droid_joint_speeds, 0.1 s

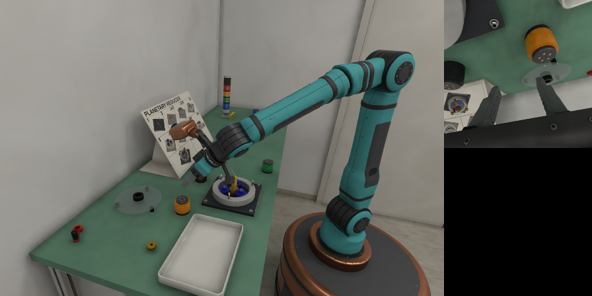R joints -41 -1 116 -42 40 68, 624 365 98, 66 0 -76, 0 100 0, 56. Camera 281 969 537, 32 -85 -42, -93 -37 4

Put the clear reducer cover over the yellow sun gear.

[0.06, 0.40, -0.38, -0.04, 0.02, 0.08, 0.49]
